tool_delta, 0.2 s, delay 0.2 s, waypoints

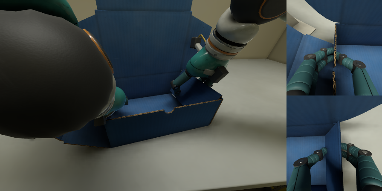R 131 182 288, -11 90 42, 97 0 25, 29, tips 0 -26 145, 12 20 146, -12 20 146. L -94 191 232, -16 68 72, 98 -1 22, 0, tips 0 7 144, 12 -7 145, -12 -7 147. Base. Head -7 35. Camera 1043, 0 57 82, 100 0 0

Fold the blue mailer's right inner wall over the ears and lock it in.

R501504504501499500483t500511497i500493498m500493498 L491499507501501501500t500479488i500516493m500521489 B500500500
